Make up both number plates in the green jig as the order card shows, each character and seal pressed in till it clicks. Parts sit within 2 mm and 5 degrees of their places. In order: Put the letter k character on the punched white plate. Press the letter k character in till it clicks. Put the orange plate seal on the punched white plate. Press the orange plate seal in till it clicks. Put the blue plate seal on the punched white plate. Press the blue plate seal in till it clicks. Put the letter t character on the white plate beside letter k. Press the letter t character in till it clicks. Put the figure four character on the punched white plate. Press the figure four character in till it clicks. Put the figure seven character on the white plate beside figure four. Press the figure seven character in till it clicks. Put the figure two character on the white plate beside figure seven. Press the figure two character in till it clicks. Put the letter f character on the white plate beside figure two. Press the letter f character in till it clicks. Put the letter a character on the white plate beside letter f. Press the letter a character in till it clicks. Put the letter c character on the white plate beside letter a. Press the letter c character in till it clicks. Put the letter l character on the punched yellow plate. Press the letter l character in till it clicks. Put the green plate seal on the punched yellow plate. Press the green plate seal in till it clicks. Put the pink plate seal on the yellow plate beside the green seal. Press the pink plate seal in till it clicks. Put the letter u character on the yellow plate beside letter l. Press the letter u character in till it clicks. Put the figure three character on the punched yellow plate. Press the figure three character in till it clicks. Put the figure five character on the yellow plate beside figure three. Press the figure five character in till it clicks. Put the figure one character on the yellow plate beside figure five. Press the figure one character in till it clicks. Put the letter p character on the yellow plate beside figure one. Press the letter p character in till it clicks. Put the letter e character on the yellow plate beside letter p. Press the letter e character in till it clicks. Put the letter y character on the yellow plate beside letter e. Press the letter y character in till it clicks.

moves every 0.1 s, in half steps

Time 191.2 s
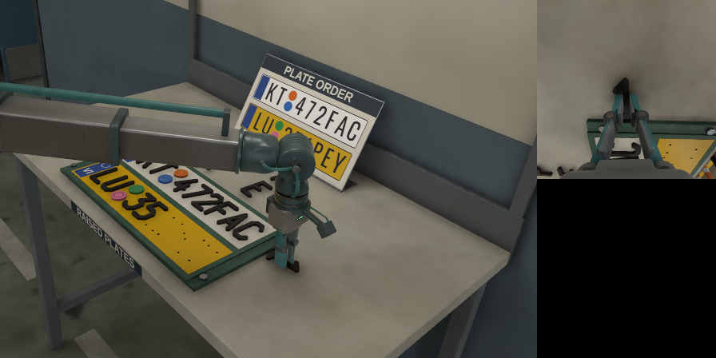C531 R518679473500600499432500426009e493620473

hold
hold
R500480500
R497458501500498500500
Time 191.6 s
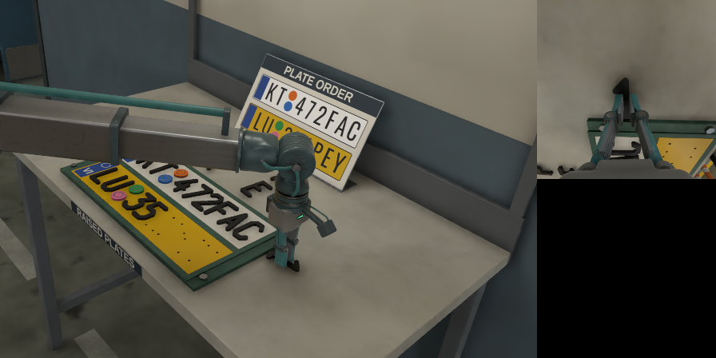C531 R518677473500600499432500426009e493620473

R477446508500486500500
R452450518500470500500
R417464530500446500500
R390476541500428500500
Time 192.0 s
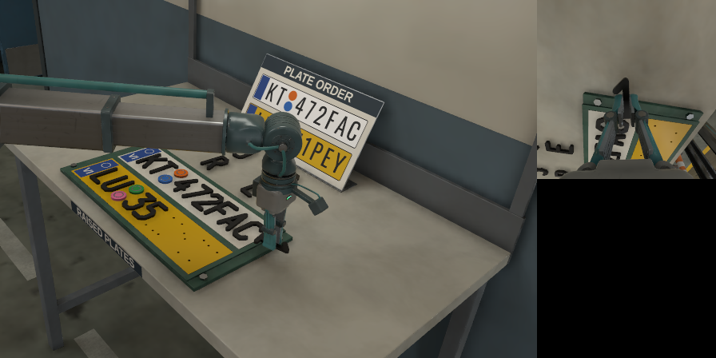C531 R509669476500600500449500414009e486612475

R367486549500412500500
R355494553500406500500
R350498555499402502500
R351500554499402502500
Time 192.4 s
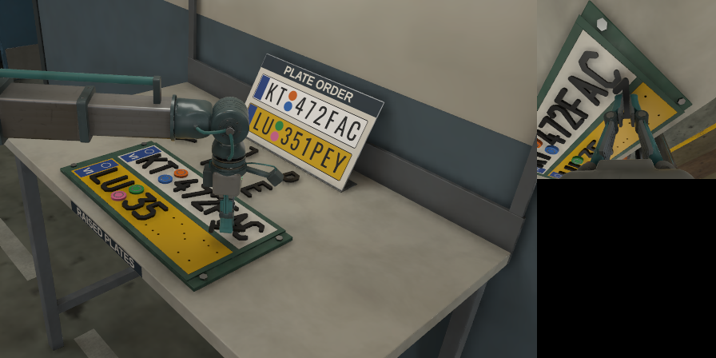C531 R484668485501600499501499400009e462611483

R351502554501400503500
R353502552501402503500
R370510548502412501500
R392516540500428500500
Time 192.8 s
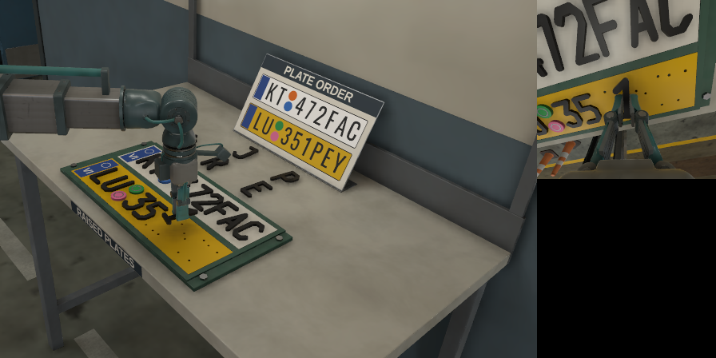C531 R463668493500600500549500413009e438611490

R425520527500450500500
R455516517500468500500
R477510508
hold
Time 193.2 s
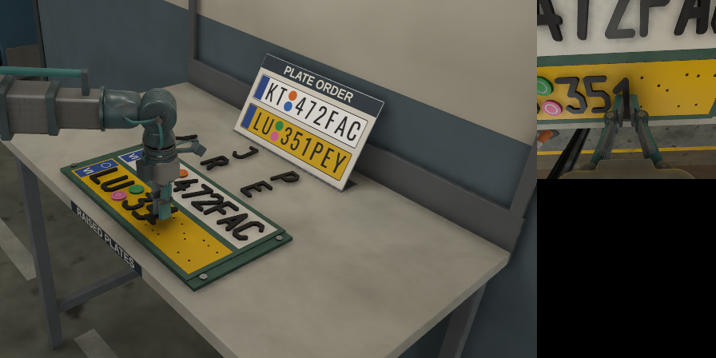C531 R452671497501600500568500427009e428614493

hold
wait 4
R500508500
R499516502
R499520502
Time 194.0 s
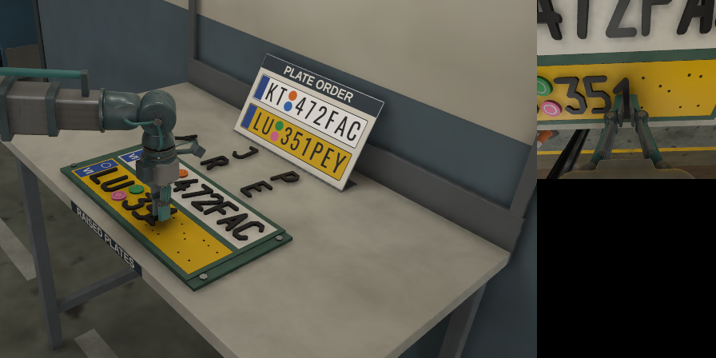C531 R452673497501600500568500427009e427615493

R499518502
R500514500
R500512500
hold
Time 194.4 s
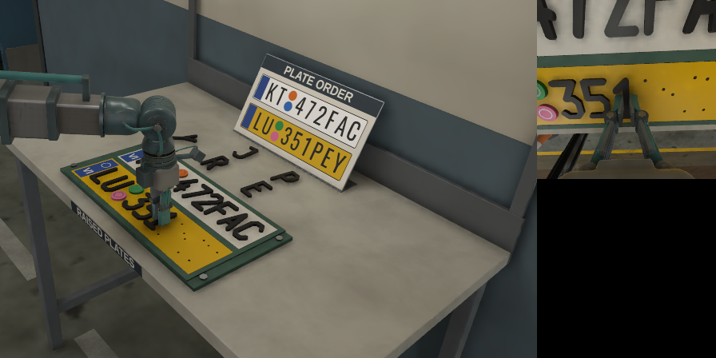C531 R452675497501600500568500427009e427617493

R500506500
hold
hold
R500502500499500502510
R500502500499500502508
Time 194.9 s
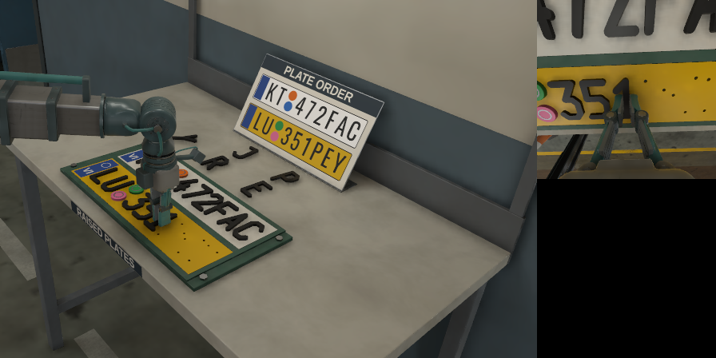C531 R452676497501600500568500427009e427617493

hold
hold
hold
hold
R500496500
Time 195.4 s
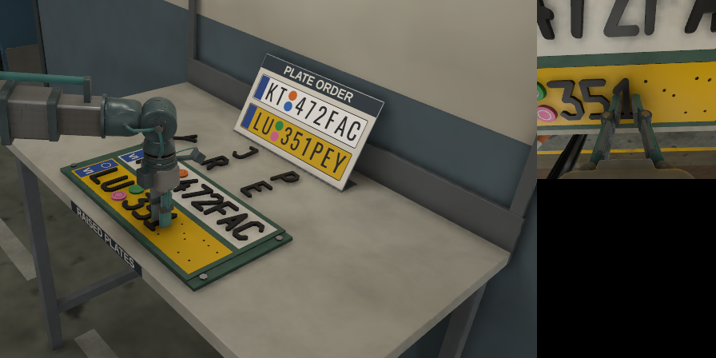C531 R452676497500600500568500427017e428617493

R500488500
R500486500
R500488504
hold
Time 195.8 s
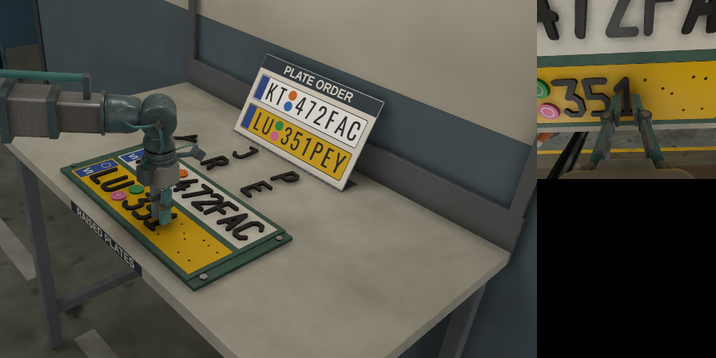C531 R452674497500600500568500427017e428616493

R500498504
hold
R500500500500500500483
hold
R500500500
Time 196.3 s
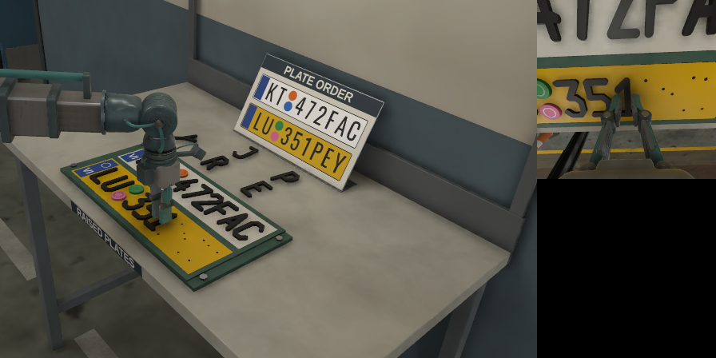C531 R452674498500600500568500427013e428616494

hold
hold
hold
R500504500
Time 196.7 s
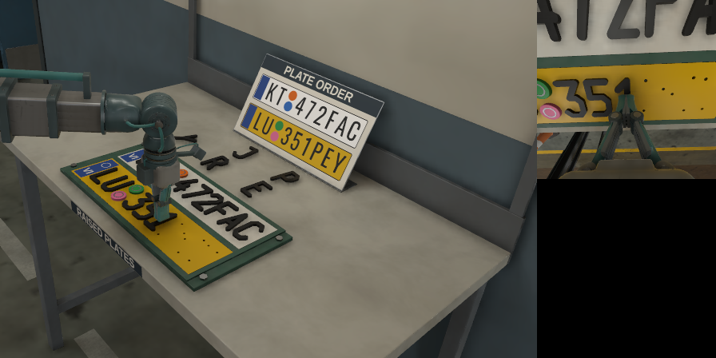C531 R452674498500600500568500427000e428616494

R500512500
R500520500
R500528500
R502532501
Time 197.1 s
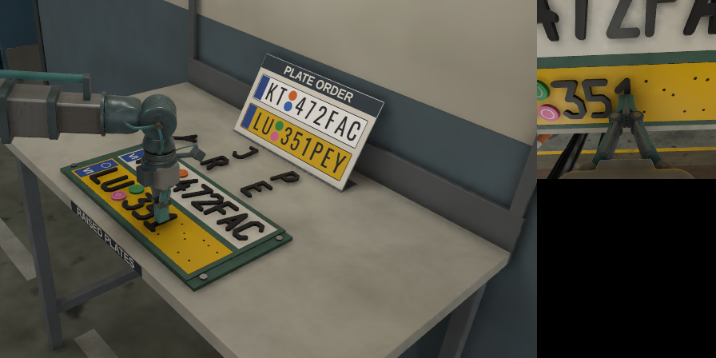C531 R452675498500600500568500427000e428617494

R502534501
hold
hold
R502510501
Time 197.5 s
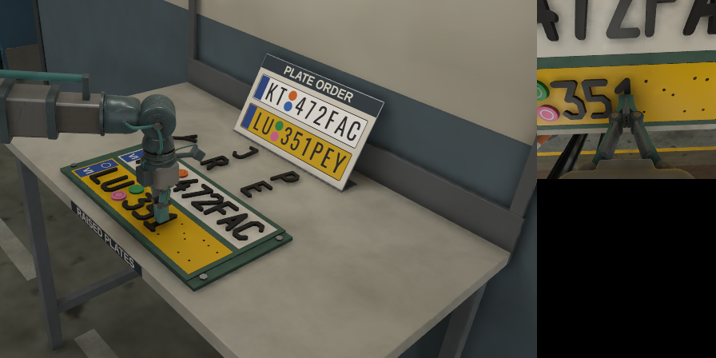C531 R452675498501600499568499427000e428617494

R503488503
R518472515
R535460531500502500540
R561462552500504500540
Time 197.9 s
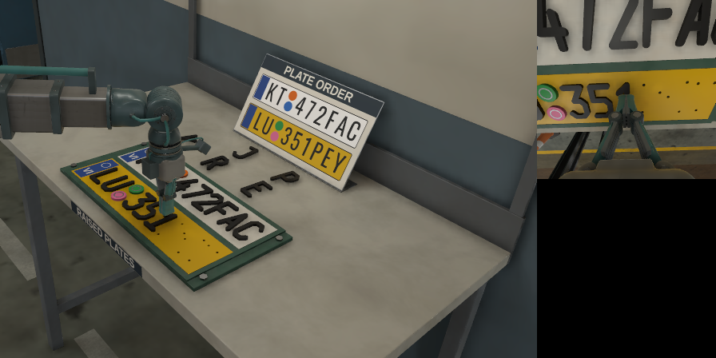C531 R455671500500600500568500427000e430614496

R584476571500504500540
R602488585500504500540
R608494591500504500540
R611498595500506500532
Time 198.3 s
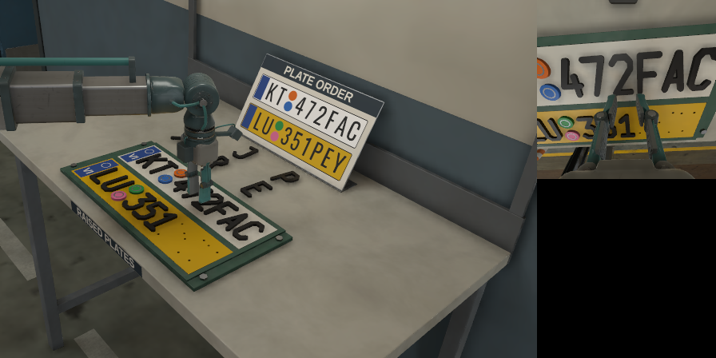C531 R470668513500600499566500425031e446611507

R611500595
R613500595503504499500
R613500595503504499500
R613500595501506498500
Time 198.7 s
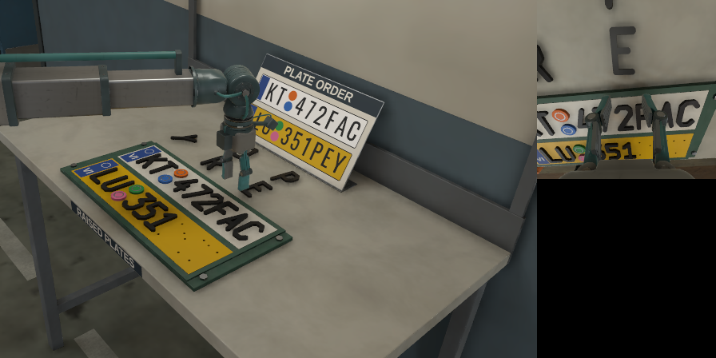C531 R492668531500600500564500423049e466611522

R611500595
R611500595500506500500
R610502592
R599508583502504501500
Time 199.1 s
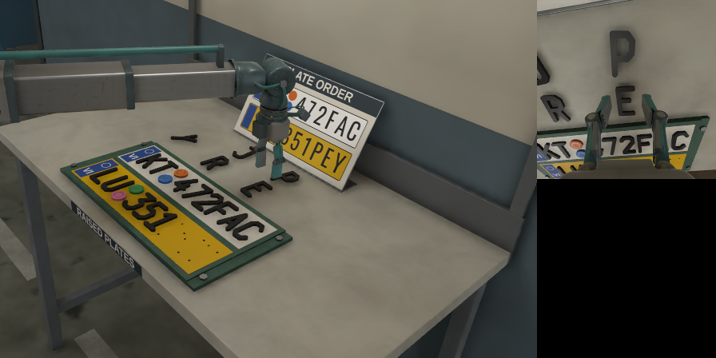C531 R511668547500600499562500421049e485611537

R580512570501504498500
R557514548
R534512528
R516508515
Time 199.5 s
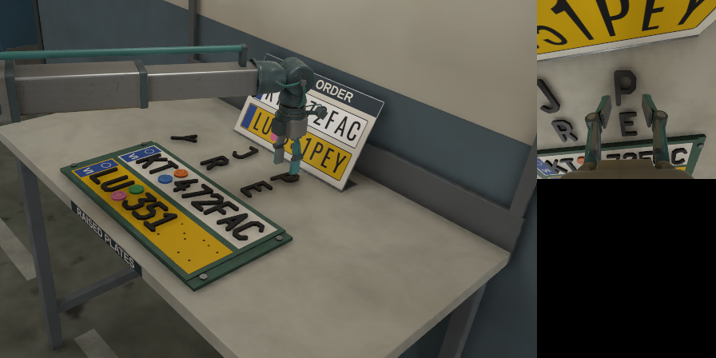C531 R520670555500600499560499420049e497613546

R506504507
hold
hold
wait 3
R500512500500502500500
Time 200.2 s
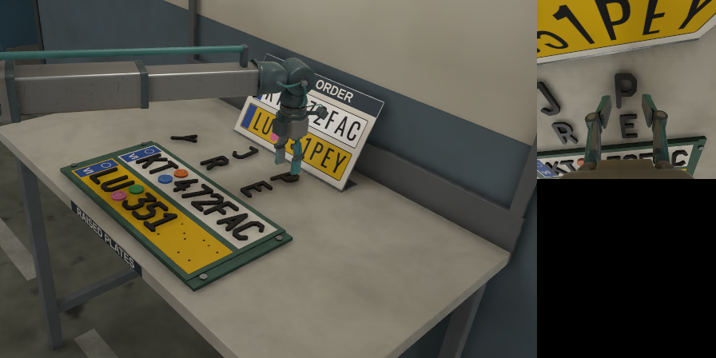C531 R521671555501600500560499420049e497613546

R500524500500506500500
R500534500
R500536500500506500500
R500532500
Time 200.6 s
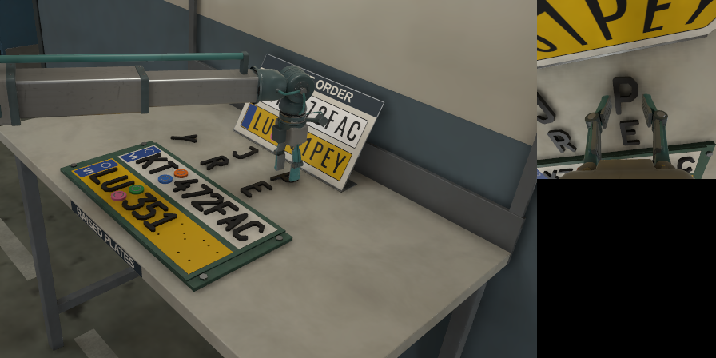C531 R521676555501600500558499418049e497617546

R500526500
hold
hold
hold
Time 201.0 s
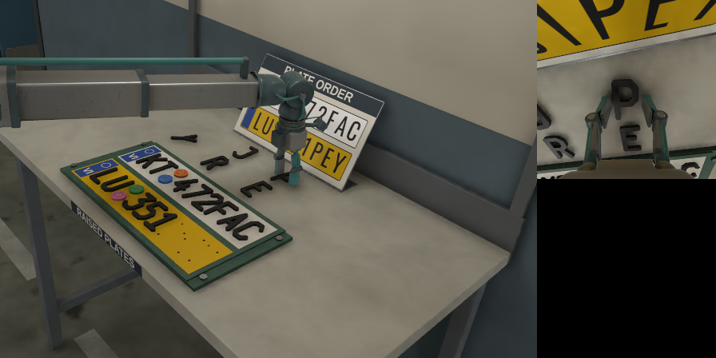C531 R521678555500600500557499418049e497620547

R500500500500500500460
R500500500500500500460
R500500500500500500460
R500500500500500500460
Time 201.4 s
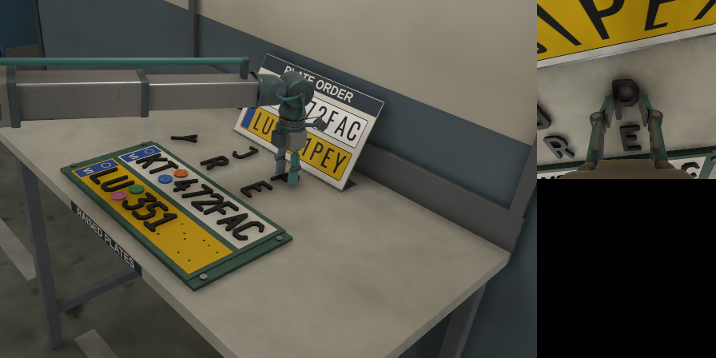C531 R521678555500600500557499418039e497620547

hold
hold
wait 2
R499480502
R496460499
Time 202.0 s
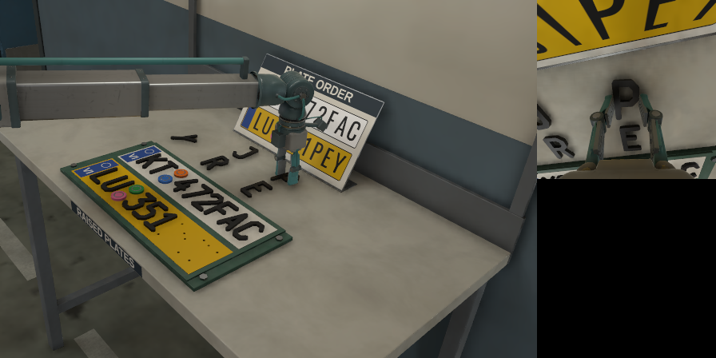C531 R521678555500600500557499418039e497620547

R485448483500498500500
R469450464
R447464439500496500500
R426476420500496500500
